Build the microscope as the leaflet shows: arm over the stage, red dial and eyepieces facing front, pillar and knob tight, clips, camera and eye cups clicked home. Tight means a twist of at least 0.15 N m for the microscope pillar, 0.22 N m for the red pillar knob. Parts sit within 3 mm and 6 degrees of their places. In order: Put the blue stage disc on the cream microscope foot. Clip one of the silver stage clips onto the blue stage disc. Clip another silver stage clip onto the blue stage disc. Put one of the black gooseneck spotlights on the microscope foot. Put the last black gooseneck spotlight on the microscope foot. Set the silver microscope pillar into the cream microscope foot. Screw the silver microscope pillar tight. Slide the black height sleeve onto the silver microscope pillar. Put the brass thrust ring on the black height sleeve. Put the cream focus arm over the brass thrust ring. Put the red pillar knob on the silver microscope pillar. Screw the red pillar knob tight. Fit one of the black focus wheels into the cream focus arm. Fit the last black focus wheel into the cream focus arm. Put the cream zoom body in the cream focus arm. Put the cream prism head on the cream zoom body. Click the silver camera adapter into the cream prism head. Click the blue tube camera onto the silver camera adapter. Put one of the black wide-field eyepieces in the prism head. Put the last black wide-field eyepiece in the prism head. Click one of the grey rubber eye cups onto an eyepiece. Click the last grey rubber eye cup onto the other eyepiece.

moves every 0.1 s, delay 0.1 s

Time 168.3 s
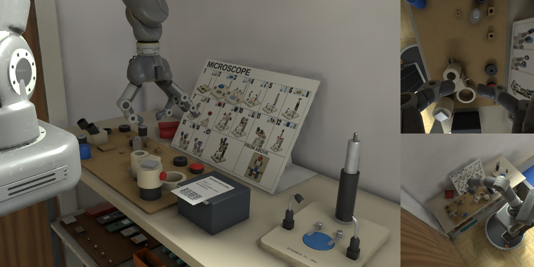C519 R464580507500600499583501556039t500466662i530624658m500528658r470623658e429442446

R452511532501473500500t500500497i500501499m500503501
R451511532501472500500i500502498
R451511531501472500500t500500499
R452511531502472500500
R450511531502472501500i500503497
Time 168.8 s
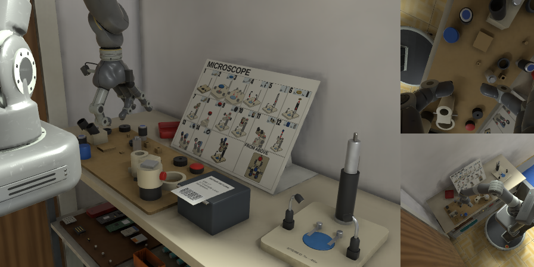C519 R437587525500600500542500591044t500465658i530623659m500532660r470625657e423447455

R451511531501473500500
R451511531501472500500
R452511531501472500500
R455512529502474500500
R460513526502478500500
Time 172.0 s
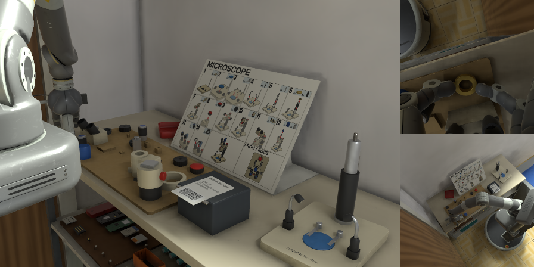C519 R397612550499600502466497594032t500469658i530621660m500524660r470624657e410473479

Rt500507497i500493506r500492506
Ri500495504r500492506
Ri500495503r500492506
Ri500496503r500492505
Rr500492505
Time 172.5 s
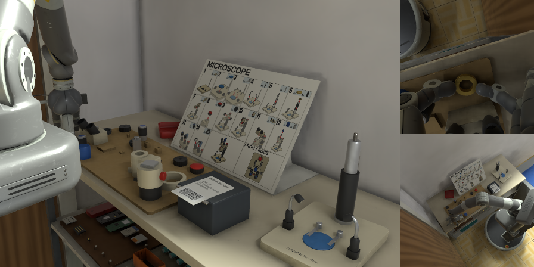C519 R397612550499600502466498594032t500469658i530611668m500524660r470613667e410473479

R500499500r500492505
R500490500i500501499r500492505
R500477500
R501462499
R503452498
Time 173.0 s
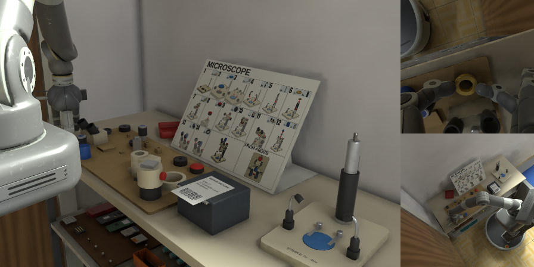C519 R397607550499600502466497594032t500469658i530605672m500524660r470601674e411470477

R511449493
R521453486
R534466479
R543479473
R548488470499501500500
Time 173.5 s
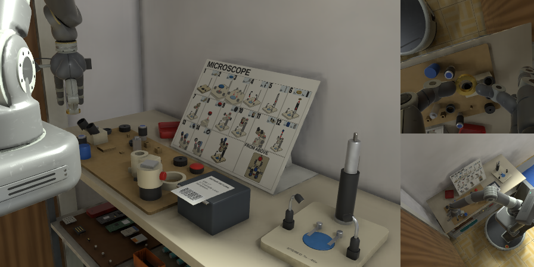C519 R406583544499600503466497594032t500469658i530603673m500524660r470600675e416454463

R549491469
R549492469
R549492469499501499500
R549492469
R549492469
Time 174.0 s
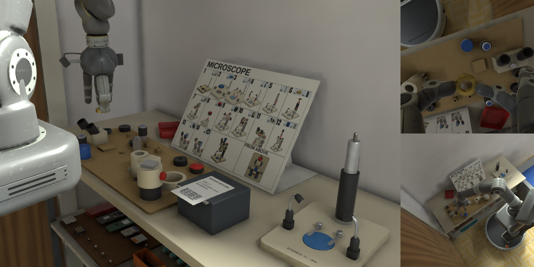C519 R433577527499600503467497594032t500469658i530603673m500524660r470600675e427444450

R549492469499501500500
R549492469
R549492469
R549492469
R549492469500501500500
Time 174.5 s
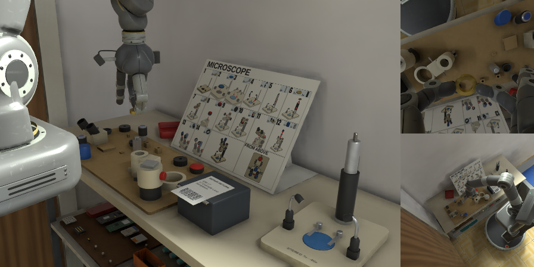C519 R460573509499600503468497595032t500469658i530603673m500524660r470600675e435439437

R548492469
R549491470499501499500
R549492469
R549492470
R549492469500501500500
